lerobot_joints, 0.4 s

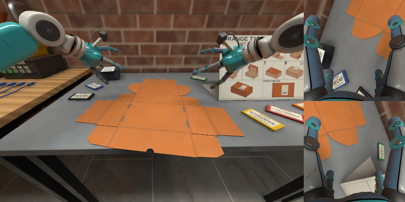R joints 30 41 -21 108 41 -59 102, 578 -227 929, 73 38 -57, 48 -88 2, 126, tips 0 -73 123, 72 0 123, 0 72 123, -72 0 123. L joints 39 34 -25 97 42 -60 100, 618 178 931, 69 -42 -59, -51 -86 2, 126, tips 0 73 123, 73 0 123, 0 -73 123, -73 0 123. Torso joints 432. Base. Head 0 33. Camera 166 0 1045, 84 0 -54, 0 -100 0
{"right_j1.pos": 29.8, "right_j2.pos": 41.4, "right_j3.pos": -21.5, "right_j4.pos": 108.4, "right_j5.pos": 40.9, "right_j6.pos": -58.6, "right_j7.pos": 101.9, "right_grip.pos": 100, "right_thumb_x.pos": 0.0, "right_thumb_y.pos": -72.6, "right_thumb_z.pos": 123.2, "right_index_x.pos": 72.5, "right_index_y.pos": 0.0, "right_index_z.pos": 123.2, "right_middle_x.pos": 0.0, "right_middle_y.pos": 72.5, "right_middle_z.pos": 123.2, "right_ring_x.pos": -72.4, "right_ring_y.pos": 0.0, "right_ring_z.pos": 123.3, "left_j1.pos": 39.2, "left_j2.pos": 34.4, "left_j3.pos": -25.0, "left_j4.pos": 96.9, "left_j5.pos": 42.3, "left_j6.pos": -59.7, "left_j7.pos": 99.8, "left_grip.pos": 100, "left_thumb_x.pos": 0.0, "left_thumb_y.pos": 72.7, "left_thumb_z.pos": 123.1, "left_index_x.pos": 72.8, "left_index_y.pos": 0.0, "left_index_z.pos": 123.1, "left_middle_x.pos": 0.0, "left_middle_y.pos": -72.8, "left_middle_z.pos": 123.1, "left_ring_x.pos": -72.8, "left_ring_y.pos": 0.0, "left_ring_z.pos": 123.1, "t1.pos": 431.9, "forward.pos": 0.0, "left.pos": 0.0, "turn_left.pos": 0.0, "pan.pos": 0.1, "tilt.pos": 32.9}

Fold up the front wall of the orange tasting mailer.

{"right_j1.pos": 30.0, "right_j2.pos": 40.1, "right_j3.pos": -21.0, "right_j4.pos": 108.5, "right_j5.pos": 43.4, "right_j6.pos": -63.5, "right_j7.pos": 100.2, "right_grip.pos": 100, "right_thumb_x.pos": 0.0, "right_thumb_y.pos": -72.5, "right_thumb_z.pos": 123.2, "right_index_x.pos": 72.3, "right_index_y.pos": 0.0, "right_index_z.pos": 123.3, "right_middle_x.pos": 0.0, "right_middle_y.pos": 72.3, "right_middle_z.pos": 123.3, "right_ring_x.pos": -72.3, "right_ring_y.pos": 0.0, "right_ring_z.pos": 123.3, "left_j1.pos": 39.2, "left_j2.pos": 34.4, "left_j3.pos": -25.1, "left_j4.pos": 96.9, "left_j5.pos": 42.2, "left_j6.pos": -59.6, "left_j7.pos": 99.8, "left_grip.pos": 100, "left_thumb_x.pos": 0.0, "left_thumb_y.pos": 72.7, "left_thumb_z.pos": 123.1, "left_index_x.pos": 72.8, "left_index_y.pos": 0.0, "left_index_z.pos": 123.1, "left_middle_x.pos": 0.0, "left_middle_y.pos": -72.8, "left_middle_z.pos": 123.1, "left_ring_x.pos": -72.8, "left_ring_y.pos": 0.0, "left_ring_z.pos": 123.1, "t1.pos": 432.4, "forward.pos": 0.2, "left.pos": 0.0, "turn_left.pos": 0.0, "pan.pos": -0.1, "tilt.pos": 32.9}
